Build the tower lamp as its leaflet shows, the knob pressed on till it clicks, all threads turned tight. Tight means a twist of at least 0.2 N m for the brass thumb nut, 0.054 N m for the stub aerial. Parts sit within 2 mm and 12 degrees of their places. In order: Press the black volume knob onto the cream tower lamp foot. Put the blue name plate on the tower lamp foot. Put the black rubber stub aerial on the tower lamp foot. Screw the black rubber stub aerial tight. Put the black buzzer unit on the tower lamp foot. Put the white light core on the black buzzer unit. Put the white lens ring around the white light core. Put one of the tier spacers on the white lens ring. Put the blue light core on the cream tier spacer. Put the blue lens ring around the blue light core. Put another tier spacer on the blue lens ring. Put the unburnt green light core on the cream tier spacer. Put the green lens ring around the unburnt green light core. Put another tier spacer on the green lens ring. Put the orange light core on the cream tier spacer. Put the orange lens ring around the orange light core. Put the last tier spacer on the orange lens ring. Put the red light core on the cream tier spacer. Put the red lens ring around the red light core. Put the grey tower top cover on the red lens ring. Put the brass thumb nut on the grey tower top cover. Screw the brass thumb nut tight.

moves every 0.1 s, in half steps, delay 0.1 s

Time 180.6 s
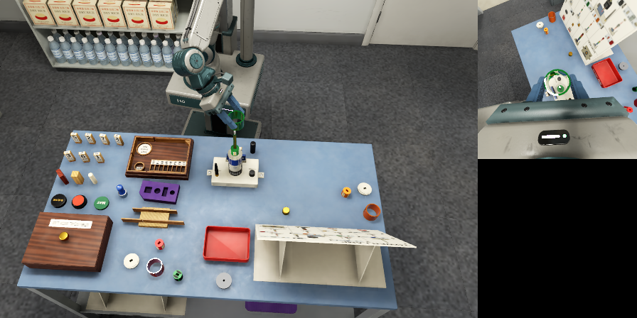C557 R496727428557579478463500407049e485651521

R497558500e493500478
R500572500e508506467
R500586500e526514456
R500596500e539524444
R500598500e547530438
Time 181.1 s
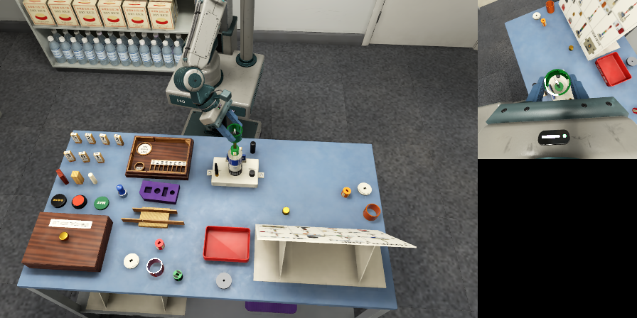C557 R495747428557579478463500407049e488654511

R500588500
R499570501
R499546501
R499528501
R500514500
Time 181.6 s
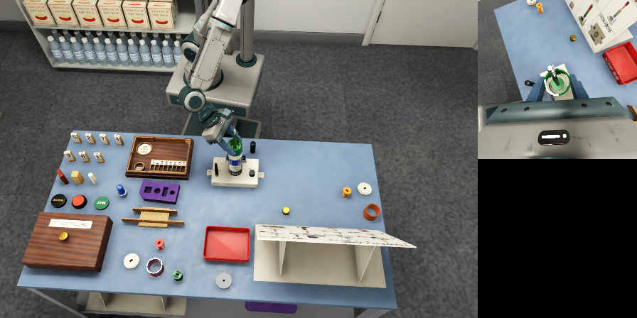C557 R495763428557579477463500407049e496660499

R500506500
hold
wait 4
R495504503495500488500
R490506505492502479500
R490508502493502483500
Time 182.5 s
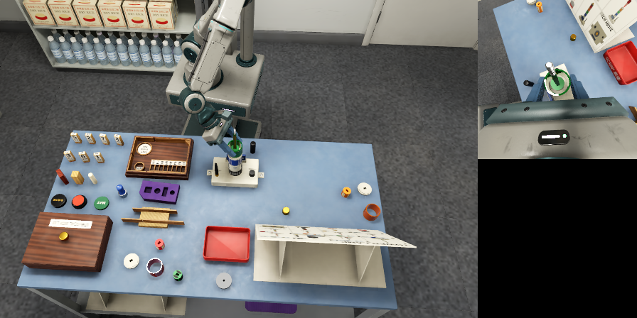C557 R495764428561576476463500407049e495661496

R497506500497500492500
R506506500500500500500
R508504497502500504500
R508502497503500508500
R504504498503500511500
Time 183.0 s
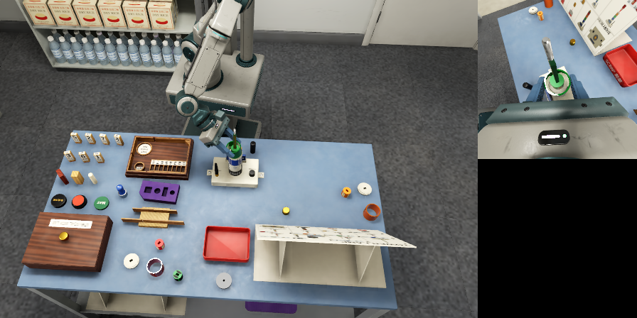C557 R495765428563573474462500407049e496662495

R501504499503500511500
R500504500503500511500
hold
hold
hold
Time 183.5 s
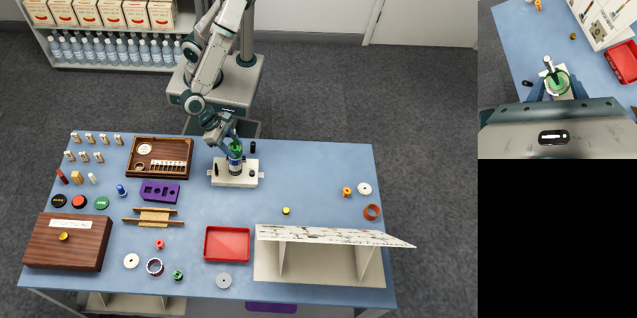C557 R495766428557579476462500407049e498662497

R499502501501500501512
hold
R500500500500500500500
hold
R496494502
